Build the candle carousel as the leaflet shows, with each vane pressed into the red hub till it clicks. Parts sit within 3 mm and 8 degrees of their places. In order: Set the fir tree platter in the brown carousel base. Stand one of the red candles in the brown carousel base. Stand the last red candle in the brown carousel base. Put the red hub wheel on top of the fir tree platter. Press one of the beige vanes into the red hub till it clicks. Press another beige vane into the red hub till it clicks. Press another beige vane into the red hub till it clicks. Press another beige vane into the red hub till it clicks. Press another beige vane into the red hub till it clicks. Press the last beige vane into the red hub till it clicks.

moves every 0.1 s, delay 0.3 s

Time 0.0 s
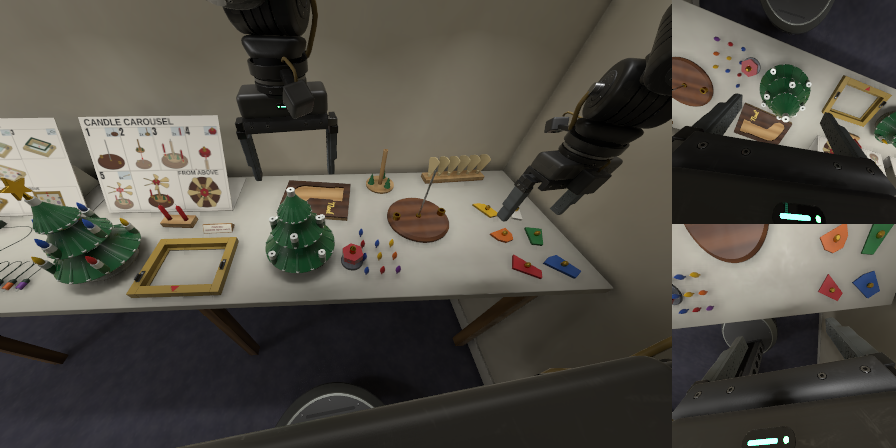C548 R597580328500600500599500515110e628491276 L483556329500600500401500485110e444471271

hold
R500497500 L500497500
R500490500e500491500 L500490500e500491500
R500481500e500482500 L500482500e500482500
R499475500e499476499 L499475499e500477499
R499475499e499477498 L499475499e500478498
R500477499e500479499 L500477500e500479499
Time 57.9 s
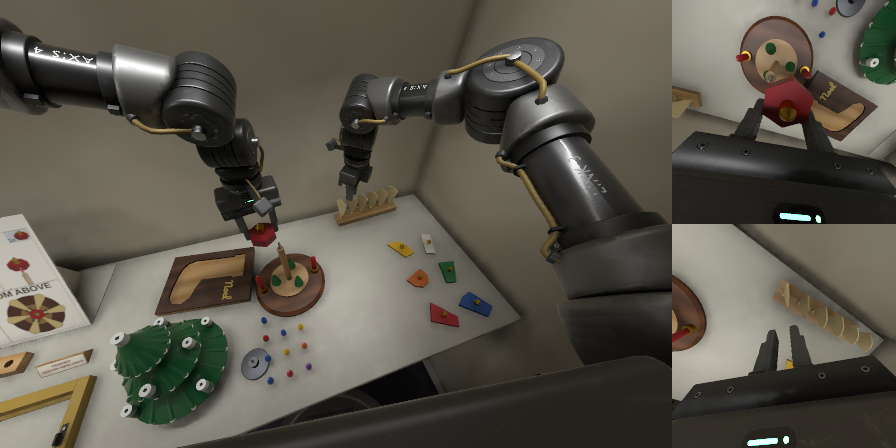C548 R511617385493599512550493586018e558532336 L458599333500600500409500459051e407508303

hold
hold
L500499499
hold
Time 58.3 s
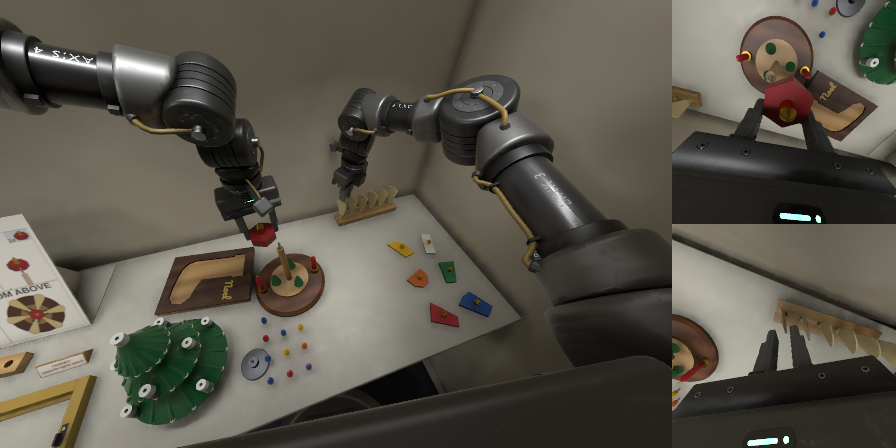C548 R507623391487599511563500577018e555538337 L458599332500600500409500459051e407508303

hold
R498510502500499501500 L511501500
R497519503 L521502500
R497525503500499500500 L521505500
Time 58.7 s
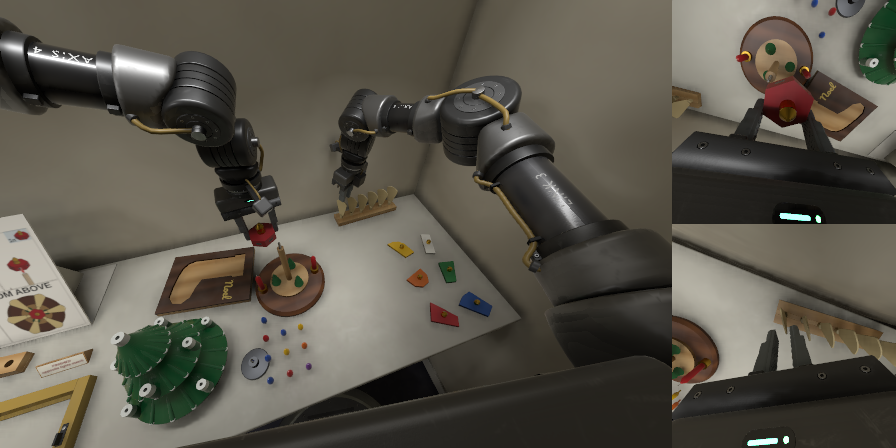C548 R507623391487599511563500577018e555538337 L458599332500600500409500459051e407508303

R497526504 L514507500
R496525503 L505509499
R496522502 L500509499
R497513501 L499510500
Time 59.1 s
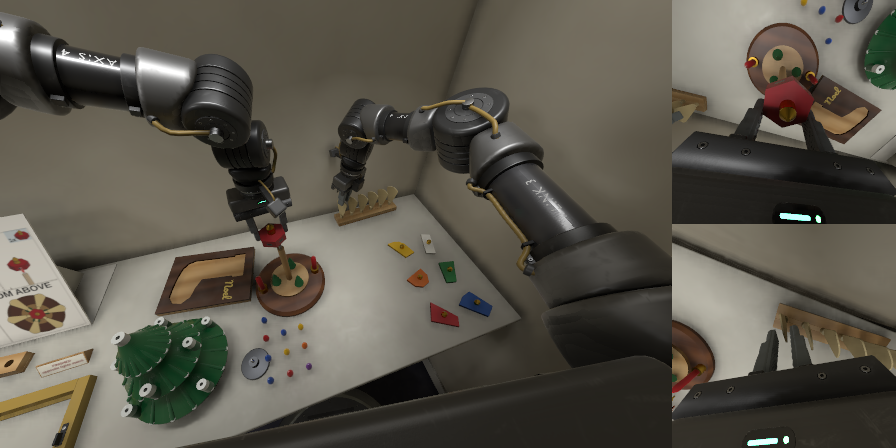C548 R506631392486598511562501578018e552545337 L464600332500600500409500459051e413509306

L500509500
L501506500
hold
hold
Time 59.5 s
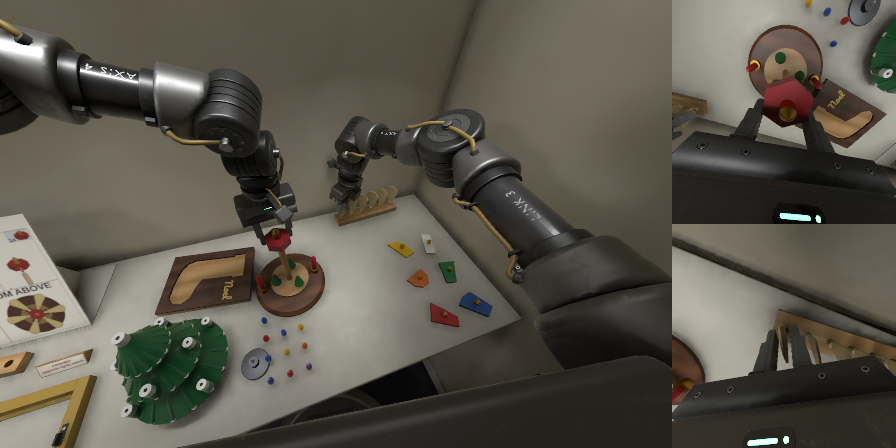C548 R505638393486598511562500578018e550550337 L466605332500600500409500459051e414512307

R500500500500500500482
R500500500
hold
hold
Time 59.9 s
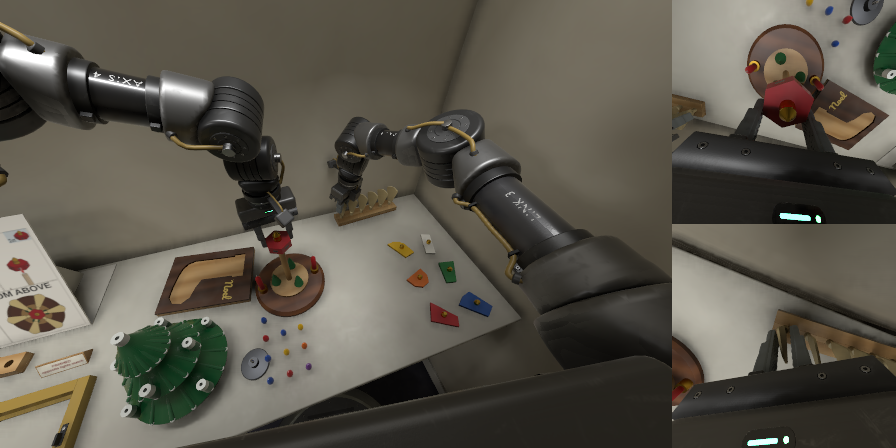C548 R505638393486598511562500578018e550550337 L465606333500600500409500459051e414512307

R500498499
R500488499
R500478500
R500474500
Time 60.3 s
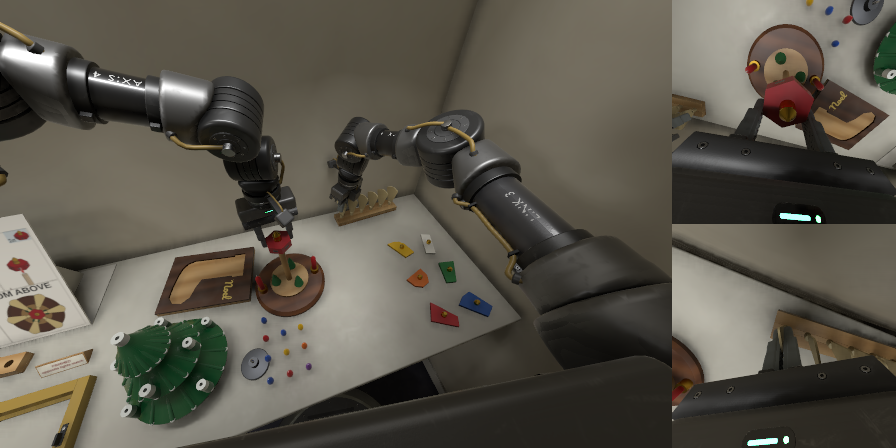C548 R505638393486598511562500578002e550550337 L465606333500600500409500459051e414512307

R500478500
R500487500
hold
hold
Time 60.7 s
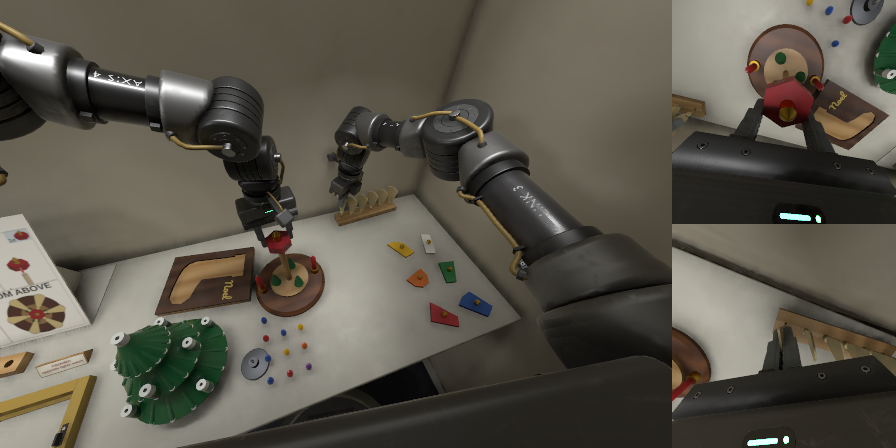C548 R505630393486598511562500578002e551544337 L465606333500600500409500459051e414512307

R500500500
hold
hold
R496497492496498507500 L500503499
R492494484491497513500 L500506499
